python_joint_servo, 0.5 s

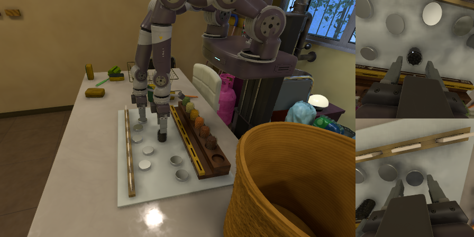R joints -17 69 25 68 1 17 16, 463 -65 48, 0 0 -100, 0 -100 0, 59. L joints -14 59 20 100 -1 1 14, 391 109 90, 0 0 -100, 0 -100 0, 59. Torso joints 985. Base. Camera 512 809 582, -22 -81 -54, -97 24 3
right.servo_j([-0.297, 1.200, 0.439, 1.195, 0.011, 0.302, 0.286])
right.gripper.move(0.059)
left.servo_j([-0.238, 1.038, 0.343, 1.747, -0.011, 0.010, 0.250])
left.gripper.move(0.059)
torso.move(0.985)
base.move(0.000, 0.000, 0.000)

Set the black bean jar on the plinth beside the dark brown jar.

right.servo_j([-0.297, 1.199, 0.440, 1.197, 0.010, 0.301, 0.286])
left.servo_j([-0.237, 1.160, 0.352, 1.639, -0.002, -0.013, 0.239])
